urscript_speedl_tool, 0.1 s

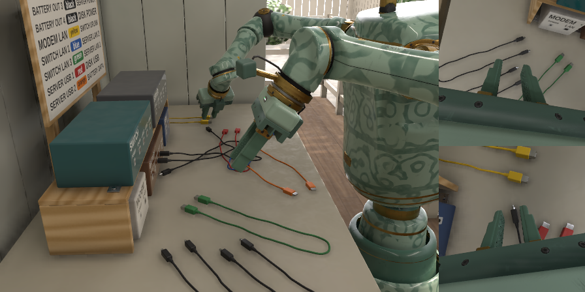R -44 442 1336, -25 81 53, 92 2 40, 26. L 27 283 619, -57 82 -1, -1 1 100, 30. Base. Camera 1324, -1 39 92, 100 2 0

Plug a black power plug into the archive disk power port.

speedl(in_tool([-0.070, 0.002, 0.079, -0.07, -0.03, -0.04]), a=5) # right
rq_move(195) # right
speedl(in_tool([0.000, 0.000, 0.000, 0.00, 0.00, 0.00]), a=5) # left
rq_move(185) # left
set_base([0.000, 0.000, 0.00])
